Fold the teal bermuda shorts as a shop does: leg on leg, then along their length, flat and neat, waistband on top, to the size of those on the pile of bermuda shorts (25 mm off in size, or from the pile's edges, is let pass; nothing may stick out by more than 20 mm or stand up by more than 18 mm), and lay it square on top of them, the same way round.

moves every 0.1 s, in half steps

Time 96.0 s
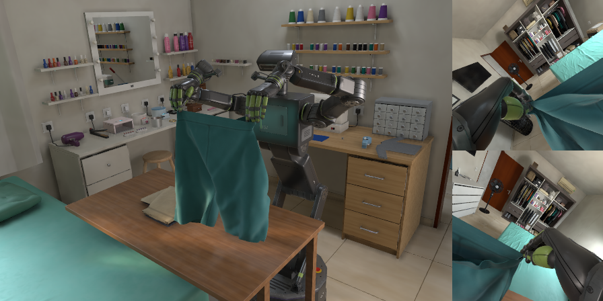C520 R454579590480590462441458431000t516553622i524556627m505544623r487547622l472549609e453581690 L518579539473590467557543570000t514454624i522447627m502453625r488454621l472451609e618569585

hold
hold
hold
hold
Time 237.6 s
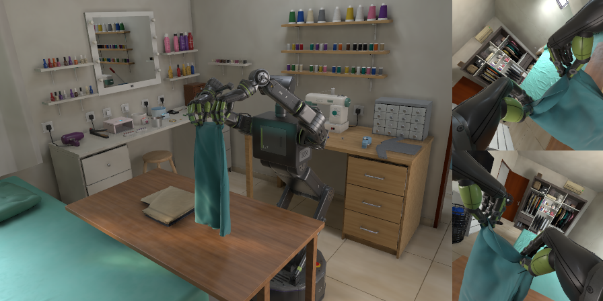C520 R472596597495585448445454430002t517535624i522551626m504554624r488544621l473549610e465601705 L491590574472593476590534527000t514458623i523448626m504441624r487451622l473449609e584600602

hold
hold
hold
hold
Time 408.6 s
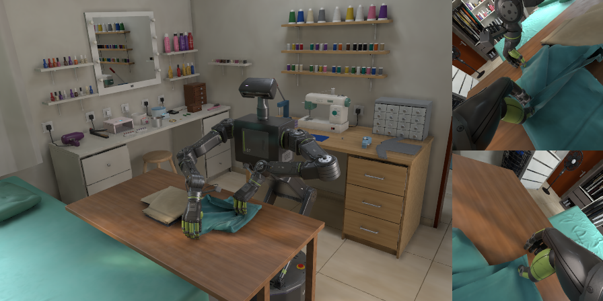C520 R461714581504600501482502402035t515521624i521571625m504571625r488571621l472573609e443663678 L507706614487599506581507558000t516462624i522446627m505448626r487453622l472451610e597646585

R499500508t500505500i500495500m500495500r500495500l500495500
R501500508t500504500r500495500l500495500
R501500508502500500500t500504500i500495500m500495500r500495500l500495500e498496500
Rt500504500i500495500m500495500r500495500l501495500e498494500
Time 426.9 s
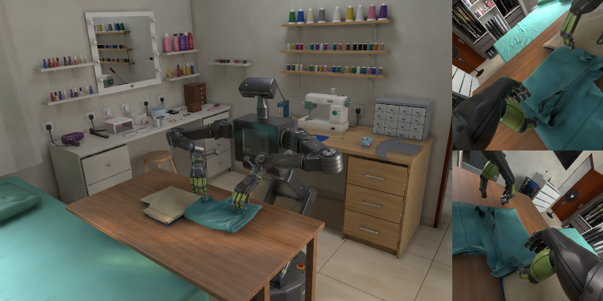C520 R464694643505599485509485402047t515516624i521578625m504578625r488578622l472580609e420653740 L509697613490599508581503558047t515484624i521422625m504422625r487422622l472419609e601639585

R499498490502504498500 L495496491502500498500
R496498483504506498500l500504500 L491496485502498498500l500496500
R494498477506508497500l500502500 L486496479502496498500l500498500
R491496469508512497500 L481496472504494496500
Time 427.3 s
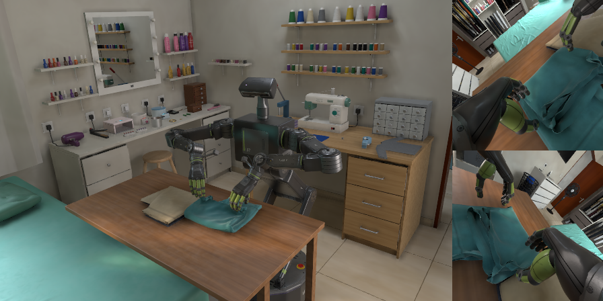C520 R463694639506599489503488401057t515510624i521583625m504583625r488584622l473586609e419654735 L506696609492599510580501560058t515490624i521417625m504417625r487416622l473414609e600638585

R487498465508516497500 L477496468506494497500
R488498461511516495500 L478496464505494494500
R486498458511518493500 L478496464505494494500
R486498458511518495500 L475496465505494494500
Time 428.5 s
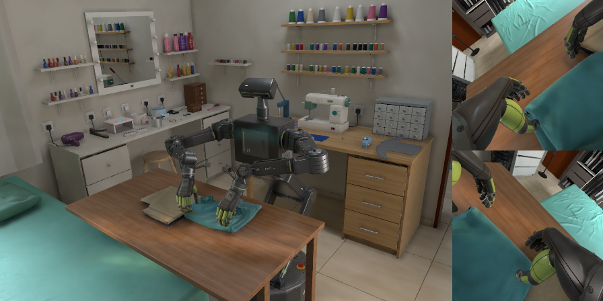C520 R454700613519598508468514406058t515510624i521583625m504583625r488584622l473586609e424654705 L492701588500598522570484570058t515490624i521416625m504417625r487416622l473414609e586637584

R492528479506510497500 L489522485502496498500
R493520485504508498500 L493514491
R495514491502504498500 L496510496502498500500
R498506496500502498500 L498502498
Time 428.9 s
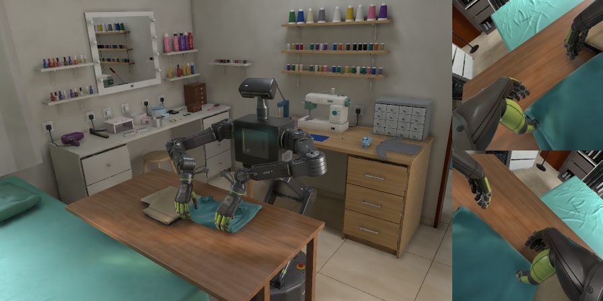C520 R453704610521597510464517409058t515510624i521583625m504583625r488584622l473586609e426657701 L491705586500597523569483571058t515490624i521416625m504417625r487416622l473414609e584640583

L500498500500500500500
L500496502
hold
L500498502
R500500504 L500500502
R502502504 L498504504
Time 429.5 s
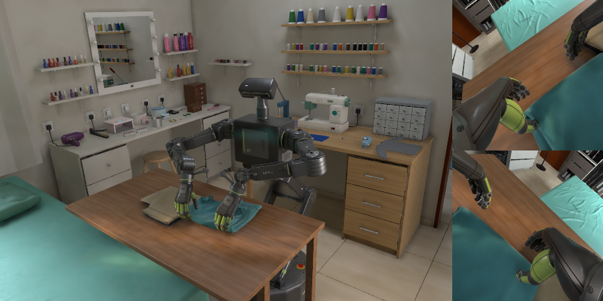C520 R453705610521597510463517409058t515510624i521583625m504583625r488584622l473586609e426657701 L490705586500597523569483571058t515490624i521416625m504417625r487416622l473414609e583640583

R502508504 L495506508
R501512506 L495510510
R501514506 L495514510
R502514504 L495516510
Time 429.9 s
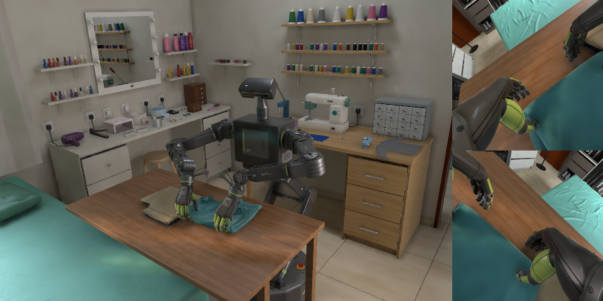C520 R453707611521597510463517409058t515510624i521583625m504583625r488584622l473586609e426658702 L489707587500597523569483571058t515490624i521416625m504417625r487416622l473414609e582641583

R502516504 L495516506
R500516504 L498514504
R500514502 L500514504
R500512500 L502514502
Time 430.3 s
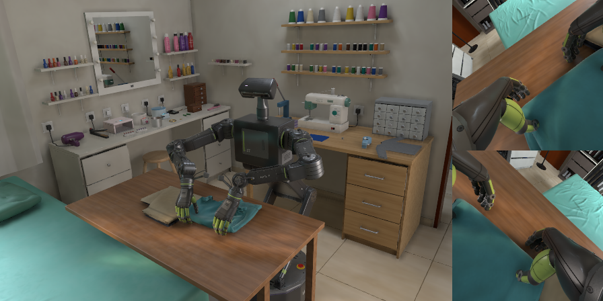C520 R453711611521597510463517409058t515510624i521583625m504583625r488584622l473586609e426660702 L488711588500597523569483571058t515490624i521416625m504417625r487416622l473414609e581643584

R502510500 L502512502
R502506502 L500508502
hold
R502504504
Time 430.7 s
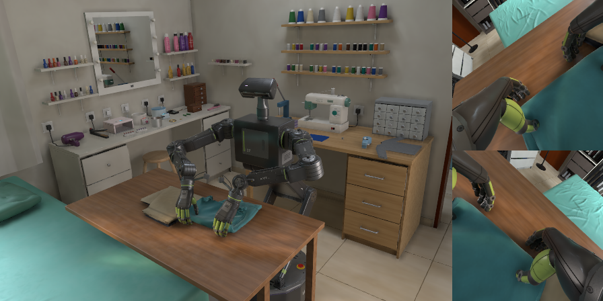C520 R453712611521597509463517409058t515510624i521583625m504583625r488584622l473586609e426661702 L488713588500597523569483571058t515490624i521416625m504418625r487417622l473414609e580644584

Lm500499501
Lm500498501
Rt500506500i500494500m500496500r500495500l500495500 Lt500495500i500505500m500504501r500505500l500505500
L504502504m500505500
R503504508m500495500r500495500l500496500 L505502507t500495500i500505500r500505500l500505500
R505502511t500505500i500495500m500496500r500495500l500496500 Lt500496500i500505500m500505500r500505500l500505500
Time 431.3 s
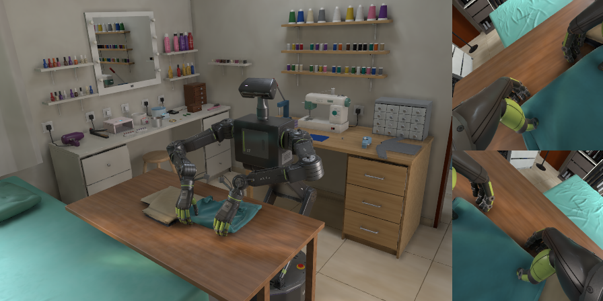C520 R453712611521597509463517408049t515515624i521577625m504579625r488579622l473581609e426661702 L489713588500597523569483571050t515486624i521421625m504422625r487421622l473419609e581644584

R505502511m500496500r500495500l500496500 L505500507t500496500i500505500m500505500r500505500l500505500
R505502509t500504500i500496500m500496500r500495500l500496500 L505500507t500496500i500505500r500505500l500505500
R503500508t500503500i500496500m500496501r500495500l500496500 L505500507t500496500i500504500m500504500r500506500l500505500
R503500508t500504500i500496500m500496501r500495500l500496500 L505498507t500496500i500504500m500504500r500506500l500505500
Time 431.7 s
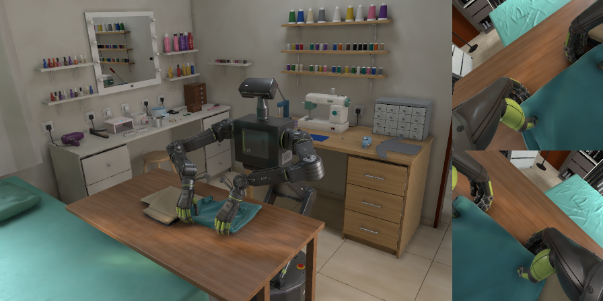C520 R454713613521597510463517409039t515519624i521573625m504574625r488573622l473576609e426661703 L489713589500597523569483571040t515482624i521427625m504427625r487427622l473426609e581644584

R503500506i500496500m500496500r500495500l500496500 L505498507t500495500i500504500m500504500r500506500l500505500
R505500507t500504500i500496500m500496500r500495500l500496500 L506498505t500495500i500504500m500504500r500506500l500505500
R505500509i500496500m500496500r500495500l500495500 L506498505t500495500i500505500m500504500r500506500l500505500
R503500508t500504500i500496500m500496500r500495500l500495500 L503498506t500495500i500505500m500504500r500506500l500505500
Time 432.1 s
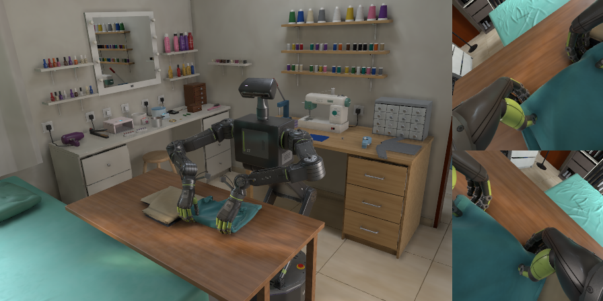C520 R455713614521597510463517409032t515523624i521569625m504570625r488568622l473572609e426661704 L490713590500597523569483571032t515478625i521430625m504431625r487434622l473431609e582644583

R503500508t500504500i500496500m500496500r500495500l500495500 L503500506t500495500i500505500m500504500r500506500l500505500
R503500508t500504500i500495500m500496500r500495500l500495500 L505500507t500494500i500505500m500504500r500506500l500505500
Rt500504500i500495500m500496500r500495500l500495500 L505500507t500494500i500506500m500505500r500506499l500505500
R503498506t500504500i500495500m500496500r500494500l500495500 L505500507t500493499i500506499m500505500r500506499l500505500
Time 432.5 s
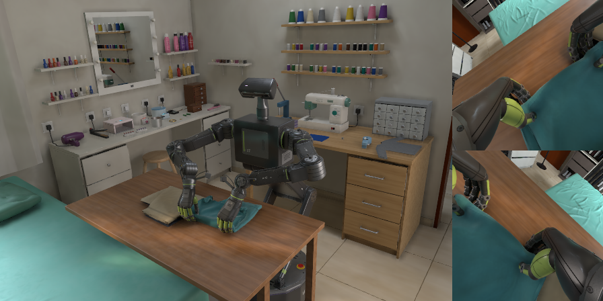C520 R455713615521597510463517409022t515527624i522565626m504565625r488561622l472564609e425661705 L491713591500597523569483571023t515473625i521435626m504436625r487442622l472438609e583644583

R503498508t500504500i499494500m500496500r500494500l500495500 L505500507t500492499i500507499m500505500r500506499l500505500
R503500508t500505500i499494500m500496500r500494499l500495500 L505500507t500492499i500507499m500505500r500505500l500505500
R503500506t499506500i500493499m500495500r500493499l500494500e498494502 L506500505m500505500r500505500l500505500
Rt499507500i500492499m500495500r500493499l500494500 Lt499499500i500507500m500506500r500506500l500505500
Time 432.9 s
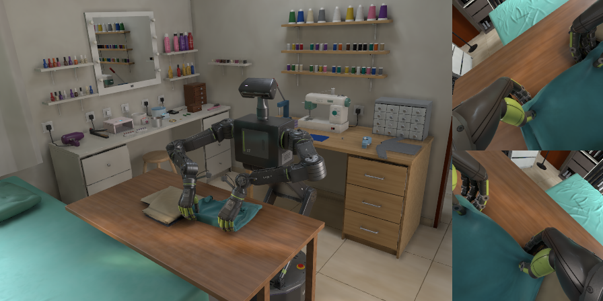C520 R456713616521597510463517409017t516529625i521561626m504560625r487556622l472558609e425661706 L492713592500597523569483571015t516470625i521439626m504441626r487447622l472444609e583644583

Rt499503499i500492499m500495500l500494500 Lt499499499i500502499m500506499r500506499l500505500
Ri499492499m500495500r500494499l500494500 Li500501499m500506499l500505500
Rt499502499i500496499m500494500r500494499l500495500 Lm500506499
Rm500494500 Lm500506500
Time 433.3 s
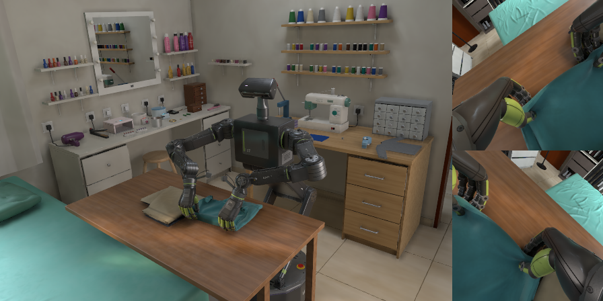C520 R456713616521597510463517409013t516528625i521557626m504555626r487550622l472551610e425660706 L492713592500597524569483571014t516472625i521440625m504446626r487452622l472450609e583644583

Rm500494499 Lm500506500
Rm500493499 L502500502m500507499
Rt500513497i499493498m500496498 Lt500487497i500505498m500504497r501499500l500498500
R502498504t501525493i499488496m501494497 L502498502t501476493i499511497m501506496e496490500
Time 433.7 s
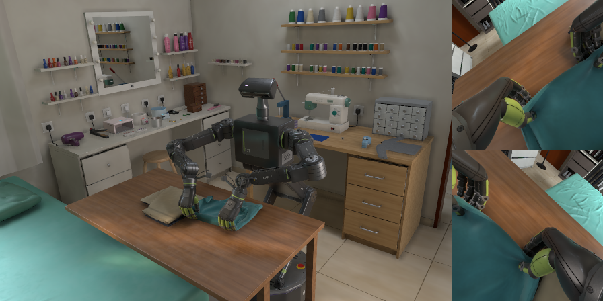C520 R456713616521597510463517409011t516528625i521556626m504552627r487548622l472549610e425660706 L492713592500597524569483571011t516472625i521441625m503449627r487452622l472451609e583644583

R502496504t502534487i498483493m501491494 L502496502t502467487i499515494m501508494e498492500
R500490502i498484493 L502490500i499513495
R500486502t502528488i499483493 L504486500i499513495m501510495r500501500l500501500
R502482504m501490495 L502480500t501474489
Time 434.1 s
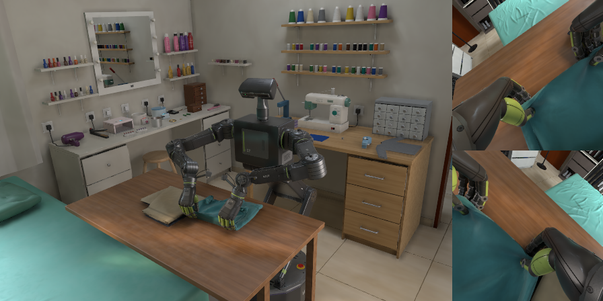C520 R456711616521597510463518409003t516535624i520554626m504552626r487548622l472549610e425660706 L492712592500597524569483571004t517464623i521444625m503448626r488450622l472449609e583643583

R500476504498500502500t502528488 L502476500t501474489r500502500
R502472502i495484493 L502472502498500502500t501474489m501512494
R502472502t500529488m500489495 L502472502i500514494
R502474504 L502474502t501474489r500502499
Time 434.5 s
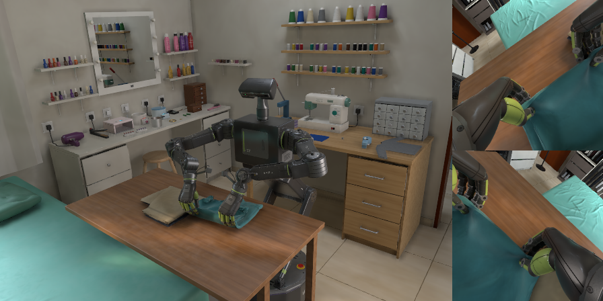C520 R456706617521597509463516408002t518535624i526553626m504552626r487548622l472549610e424658706 L492707592500597523569484571003t517464623i521443625m504447626r488451622l472450609e585641583

R502474504 L502474502l500501500
R502472502t500530487i494484493 L502472504
R502472502i494483493 L502472504
R502476504498500500500m502489495 L502476502
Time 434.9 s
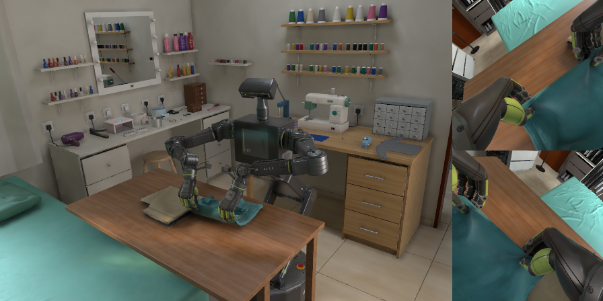C520 R456701617521597509463516408002t518535624i525553626m502551626r487548622l472549610e424656706 L493701593500597523569484571003t518464624i522444625m504447627r487452622l472451609e585639584

R502480504r501499500 L502480502
R502484502 L502484502
R502488500t501531487i494483493m503489494 L502488502
hold
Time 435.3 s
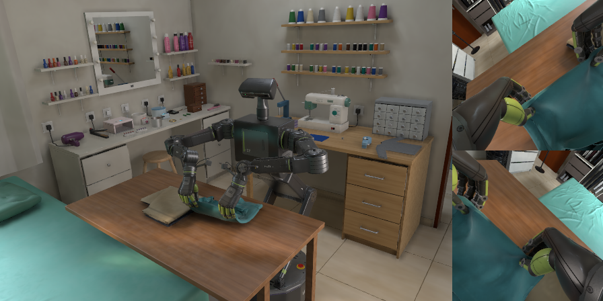C520 R456698617521597508463516408002t518535624i524553626m503551627r487548622l472549610e424655706 L493699593500597523569484571003t518464624i522444625m504447627r487452622l472451609e586637584

Ri496482492
Ri501480491
Ri503481492
hold
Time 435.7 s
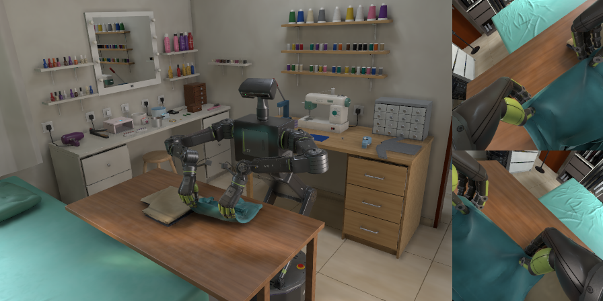C520 R456698617521597508463516408001t520536624i519554626m507551627r488547622l472549610e424654706 L493698593500597523569484571003t518464624i522444625m504447627r487452622l472451609e586637584

hold
L502496502498500502500
R502494502
R502492502 L502492502
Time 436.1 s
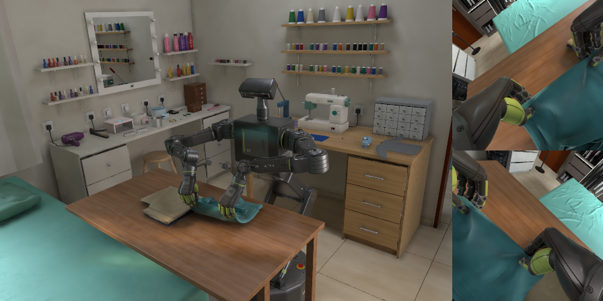C520 R457698617521597508463516408001t519536624i519554626m506551627r488547622l472549610e424654706 L493698593499598522569485571003t518464624i522444625m504447627r487452622l472451609e586637584

R502488502 L502488500
R502484502498502502500 L502484500
R504478504 L504480502e504488500
R506474505 L506474503498500502500e508484501
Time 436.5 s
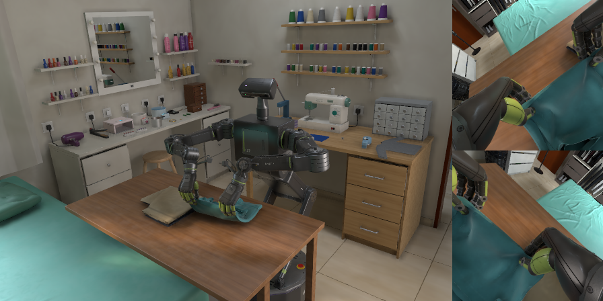C520 R457694618520598507462515409001t519536624i519554626m506551627r488547622l472549610e423653706 L493695593499598522569485571003t518464624i522444625m504447627r487452622l472451609e587636584

R506472503498500500500 L506470503e504482502
R506470503498500502500 L506468503498500502500
R506468505498502502500 L506466503
R506464505 L506466503498500502500
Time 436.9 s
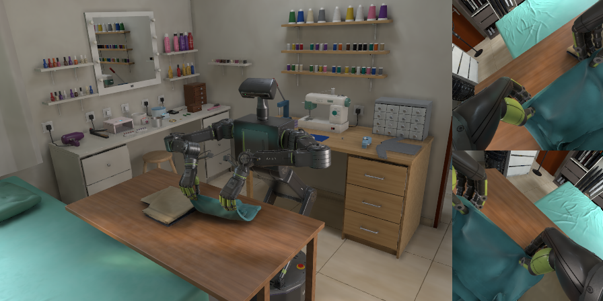C520 R458688618519598506462513409001t519536624i519554626m506551627r488547622l472549610e423651706 L494688593498598520569487571003t518464624i522444625m504447627r487452622l472451609e588632584

R506466503498502500500 L506468503498500502500
R506468503498500502500e498480500 L506468503
R506468505498500502500 L506466503498500502500
R504466504498502502500 L506466503
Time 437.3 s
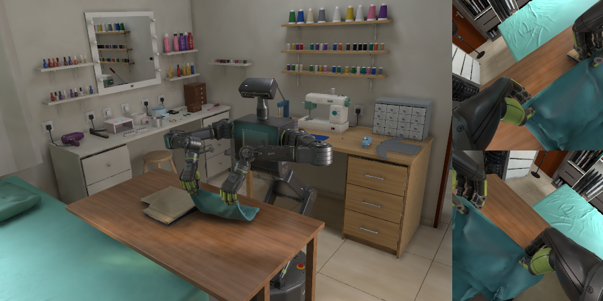C520 R459682618518598504461511409001t519536624i518554626m506551627r488547622l472549610e423647705 L495682593496598518569489571003t518464624i522444625m504447627r487452622l472451609e590630585

R506468505498502500500 L506468505498500502500
R506470503498500500500 L506470503
R504472502498500502500 L504472502
R504476504 L504476502498500502500
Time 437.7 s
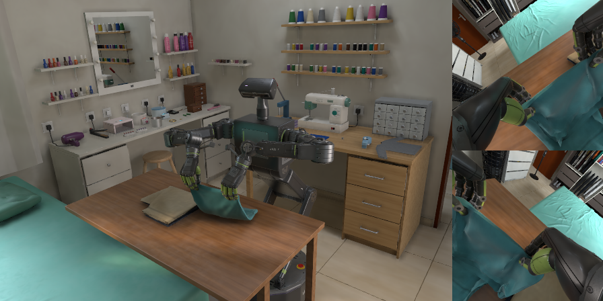C520 R460676618518598503460510409001t519536624i518554626m506551627r488547622l472549610e423644705 L496676593495598518569490572003t518464624i522444625m504447627r487452622l472451609e591628585

R504482504498502500500 L504482502
R502486504 L502486502
R500490502 L502490502
hold
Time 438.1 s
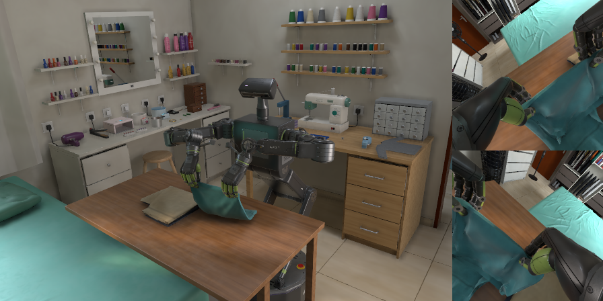C520 R460674618518598502460509409001t519536624i518554626m506551627r488547622l472549610e423643705 L496674593495598517569491572003t518464624i522444625m504447627r487452622l472451609e592627585

hold
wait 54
R502496502 L500496502
R502486502e500486500 L500486502e500486500
R502472502e500472502 L500472502e500470500
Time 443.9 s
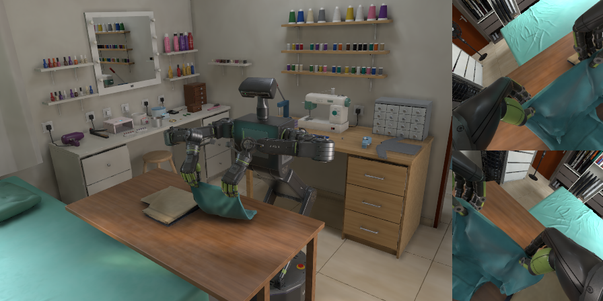C520 R460673618518598502460509409001t519536624i518554626m506551627r488547622l472549610e423642705 L496674593495598517569491572003t518464624i522444625m504447627r487452622l472451609e592626585

R500458502e500458502 L502456502e500458500
R500448504e500454500 L502448502e500452500
R500440504e500448498 L502440502e500450502
R502450502e500456498 L500450502e500458500
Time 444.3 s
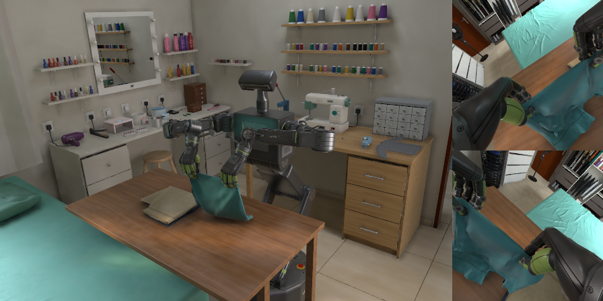C520 R460661619518598502460509409001t519536624i518554626m506551627r488547622l472549610e423632705 L496662593495598517569491572003t518464624i522444625m504447627r487452622l472451609e592616586

R502458502e500462498 L502458502e500462500
R500460502e500464500 L502460502e500462500
R500460502e500464500 L502460502e500464500
R500462502e500464500 L500462502e498466500
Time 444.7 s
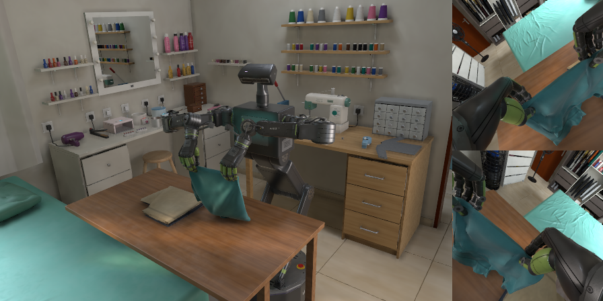C520 R460653618518598502460509409001t519536624i518554626m506551627r488547622l472549610e423624705 L496654593495598517569491572003t518464624i522444625m504447627r487452622l472451609e592608586

R500464502e500468500 L500466502e498468500
R500468502e500470500 L502468502e498468500
R502468502e500470500 L502468502e500468498
R502476502e500472502 L502474502e500470498
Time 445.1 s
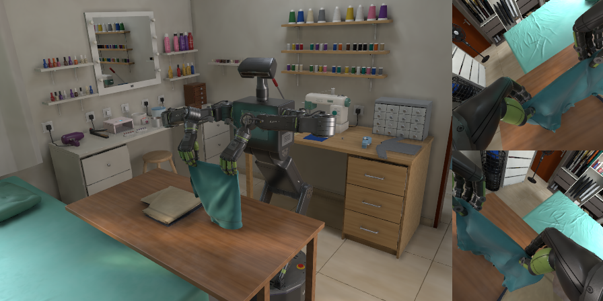C520 R460647618518598502460509409001t519536624i518554626m506551627r488547622l472549610e423617705 L496647593495598517569491572003t518464624i522444625m504447627r487452622l472451609e592601586

hold
R500498504
hold
R502494504
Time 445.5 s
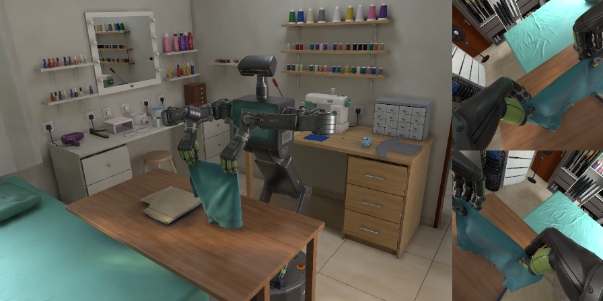C520 R460647618518598502460509409001t519536624i518554626m506551627r488547622l472549610e423615705 L496647593495598517569491572003t518464624i522444625m504447627r487452622l472451609e592599586

hold
hold
hold
hold
